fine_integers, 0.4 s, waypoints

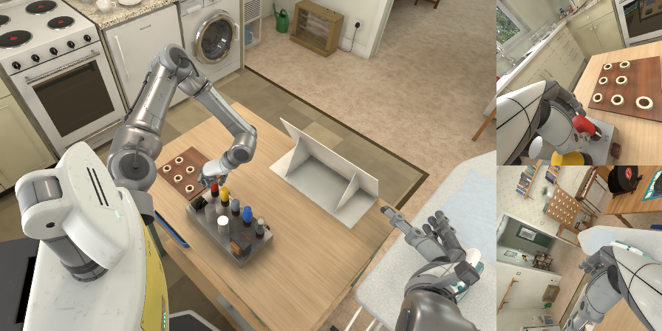R 617 -39 604, 5 99 -10, 89 -9 -44, 104, tips 9 -10 133, 25 112 135, 7 113 135, -11 113 131. L 303 477 121, 1 2 -100, 98 -18 1, 28, tips 15 -29 134, 26 -73 136, 7 -74 135, -12 -46 60. Camera 250 -283 1116, 15 63 -76, 98 -22 1
61656,-3917,60388,-15114,-8875,-8709,10370,876,-995,13308,2490,11223,13492,654,11268,13535,-1139,11307,13135,30298,47672,12077,-24093,-20103,-311,2827,1507,-2901,13357,2606,-7325,13581,678,-7371,13548,-1156,-4639,6021

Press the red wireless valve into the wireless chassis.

61655,-3922,60384,-15115,-8871,-8712,10370,877,-993,13308,2491,11222,13493,654,11266,13535,-1140,11305,13136,30276,47661,12802,-24100,-20100,-316,3714,1427,-2312,13437,2530,-7811,13555,682,-7666,13520,-1128,-4326,7059
